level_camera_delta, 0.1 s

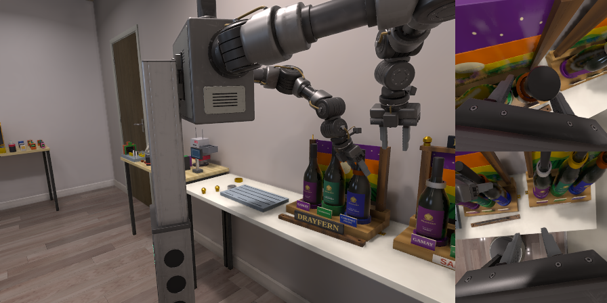R 475 153 784, 24 94 25, 72 0 -69, 41. L 512 301 1058, 56 82 9, 16 0 -99, 69. Base. Camera 542, -1 19 98, 100 4 0

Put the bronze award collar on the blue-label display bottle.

R500500500 L500500500500500500503 B500500500
